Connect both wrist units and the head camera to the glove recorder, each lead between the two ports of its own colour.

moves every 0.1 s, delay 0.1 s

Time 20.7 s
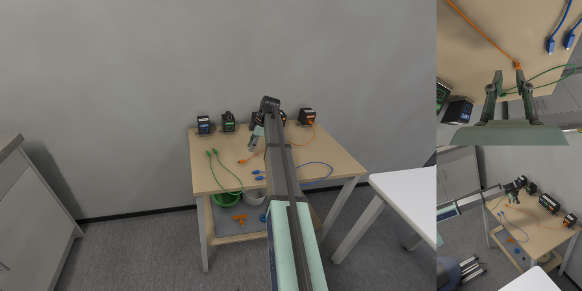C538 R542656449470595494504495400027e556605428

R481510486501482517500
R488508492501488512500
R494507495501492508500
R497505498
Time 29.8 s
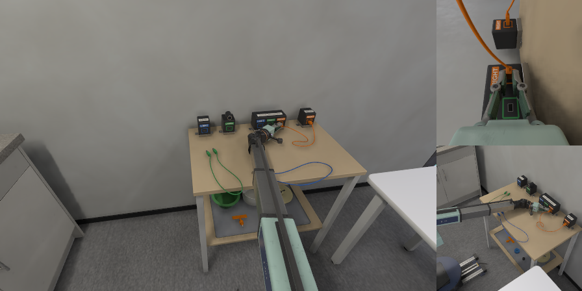C538 R593665513575500566499600500011e550661451

R500500514500494499500
hold
hold
hold
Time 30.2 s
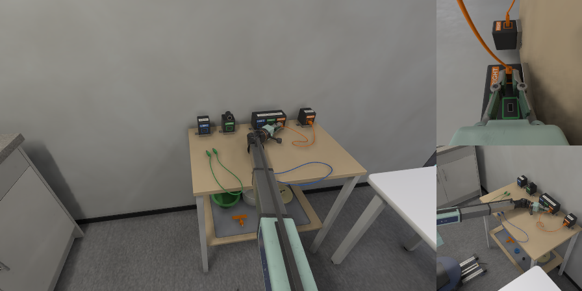C538 R593665514575500566499600500011e550661452

R501500515500493499500
R501500516500492499500
R500500516500496499500
R499500516500502500500
R499500516500501500500
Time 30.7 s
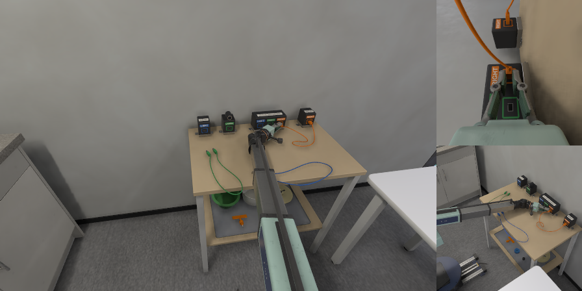C538 R593665514573500568500600500011e551661451

R500500515500497500500
hold
hold
R500500515500495499500
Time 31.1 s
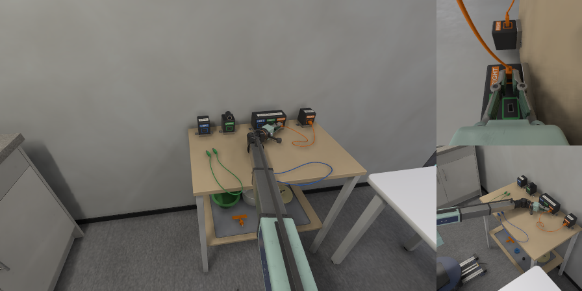C538 R593665514575501566499600500011e549661452

hold
hold
hold
R500500509500497499500
R501500504
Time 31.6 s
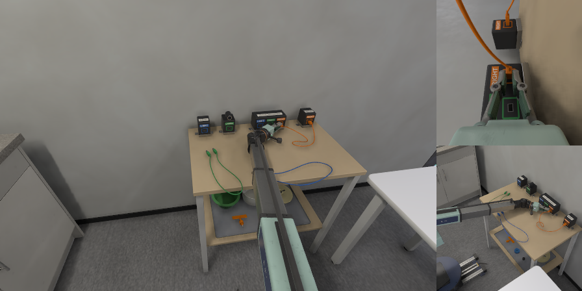C538 R593665514575500566499600500011e550661452

R501500502500498499500
R501500501
R501500501
R501500501500499500510
R501500501500499500509
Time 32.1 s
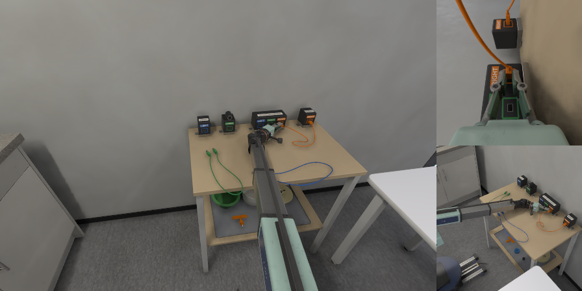C538 R594665513574500567500600500011e550661450

hold
hold
hold
hold
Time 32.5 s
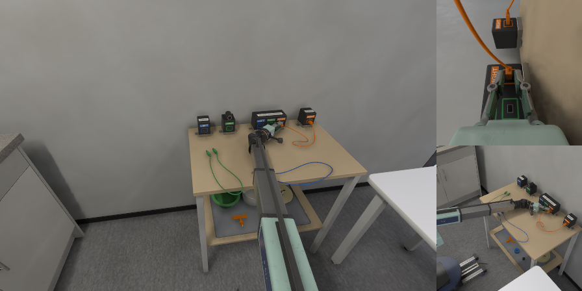C538 R594665513574500568500600500020e551661450

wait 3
R500500499
hold
R500500499500501500480
hold
hold
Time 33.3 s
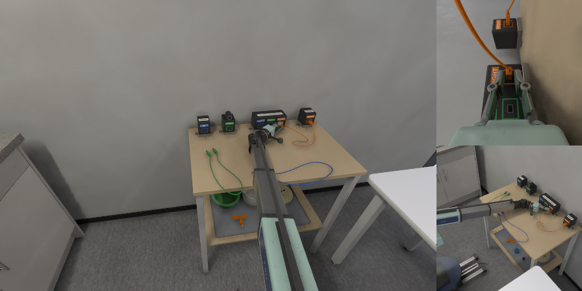C538 R594665513574500567500600500019e551661450

R500500500500500500500
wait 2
R500500501
R500500502500499500500
R500500503500496500500
R500500505500495500500
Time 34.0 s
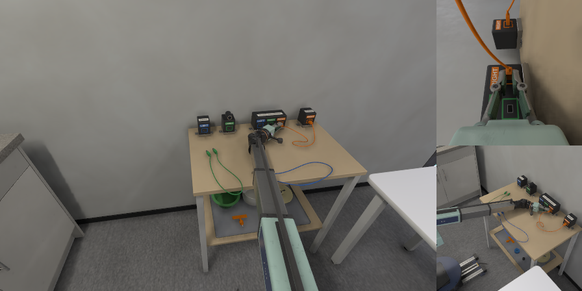C538 R594665513574500567500600500011e551661450

R499500507500499500500
R497500509500505500500
R498500510500502500500
R499500510500495500500
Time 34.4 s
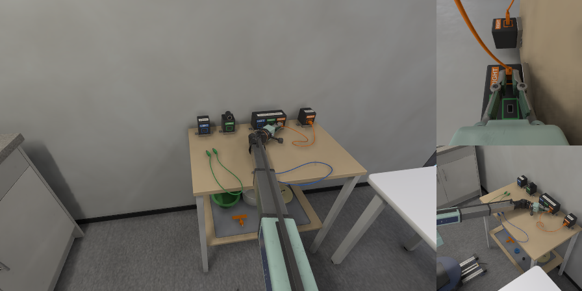C538 R594665514574500567500600500011e550661451

R500500512500493500500
R499500514500496500500
R498500515
hold
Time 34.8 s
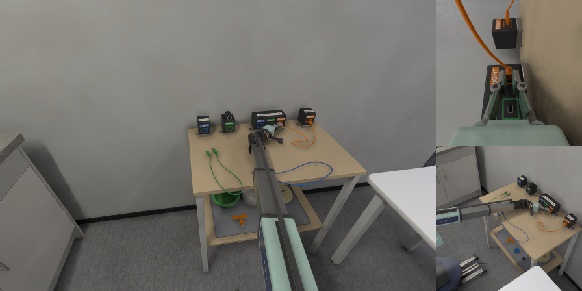C538 R594665514574501568499600500011e551661451

hold
hold
R499500515500494499500
R499500515500493499500
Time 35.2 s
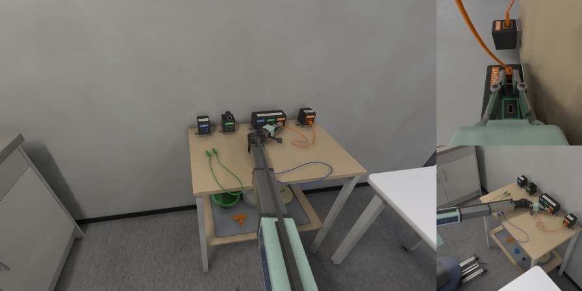C538 R594665514575501566499600500011e550661452

R498500515500496499500
R497500515500501500500
R497500515500501500500
R498500514500498500500
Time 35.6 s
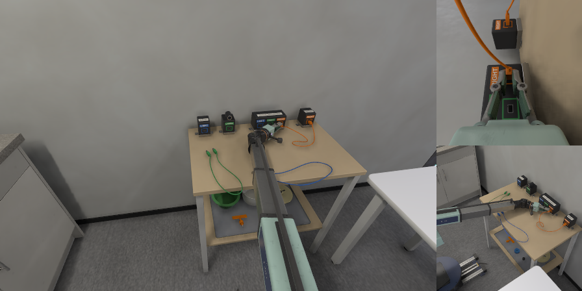C538 R593665514575501566499600500011e550661452

R498500514500495499500
hold
hold
hold
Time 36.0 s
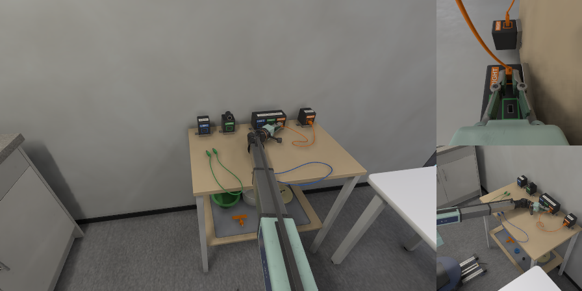C538 R594665514575501566499600500011e550661452

R499500508500497499500
R499500503500498499500
R500500501
R499500500
R499500500
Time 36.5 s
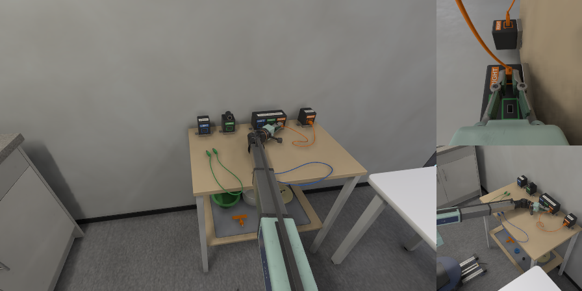C538 R594665513575500566500600500011e550661451

R499500500
hold
hold
R499500500500500500516
hold
